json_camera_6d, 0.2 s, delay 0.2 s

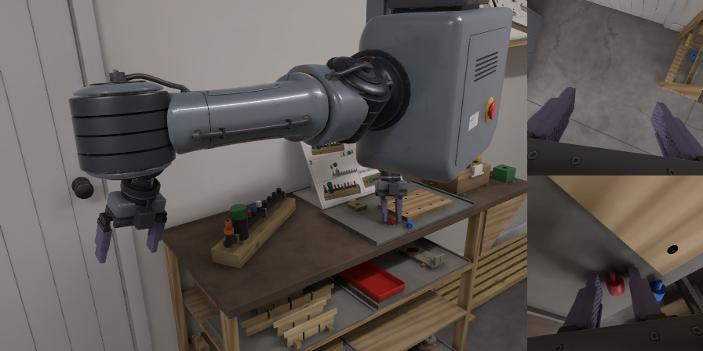R 423 140 1449, 3 100 1, 100 -2 -7, 35. L -264 142 852, -29 86 41, 74 -7 67, 94. Base. Camera 692, -5 -93 -36
{"right": {"position": [0.423, 0.140, 1.449], "rotation": [0.069, -0.013, 0.998, 0.997, -0.025, -0.069], "gripper": 0.035}, "left": {"position": [-0.264, 0.142, 0.852], "rotation": [-0.607, -0.498, 0.619, 0.739, -0.069, 0.670], "gripper": 0.094}, "base": [0.000, 0.000, 0.000]}

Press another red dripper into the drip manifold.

{"right": {"position": [0.423, 0.140, 1.449], "rotation": [0.069, -0.015, 0.998, 0.997, -0.024, -0.069], "gripper": 0.010}, "left": {"position": [-0.264, 0.142, 0.852], "rotation": [-0.607, -0.498, 0.619, 0.739, -0.070, 0.670], "gripper": 0.094}, "base": [0.000, 0.000, 0.000]}
